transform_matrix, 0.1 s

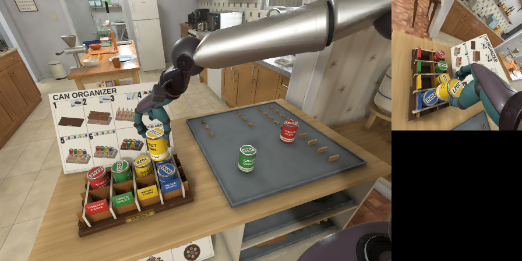R 491 372 221, 2 -1 -100, 58 82 0, 47, tips 15 15 124, 24 77 125, 6 77 126, -10 42 56, -22 42 51. Base. Camera 32 382 528, 79 -22 -57, -30 -95 -5
matrix: -0.815 0.579 0.023 0.491 0.578 0.816 -0.015 0.372 -0.027 0.001 -1.000 0.221; gripper: 0.047; thumb: 0.015 0.015 0.124; index: 0.024 0.077 0.125; middle: 0.006 0.077 0.126; ring: -0.010 0.042 0.056; little: -0.022 0.042 0.051
base: 0.000 0.000 0.000

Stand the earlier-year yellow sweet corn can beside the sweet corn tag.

matrix: -0.830 0.557 0.022 0.463 0.557 0.830 -0.015 0.420 -0.027 -0.001 -1.000 0.202; gripper: 0.033; thumb: 0.016 0.030 0.122; index: 0.023 0.070 0.124; middle: 0.006 0.069 0.124; ring: -0.011 0.042 0.057; little: -0.021 0.042 0.051
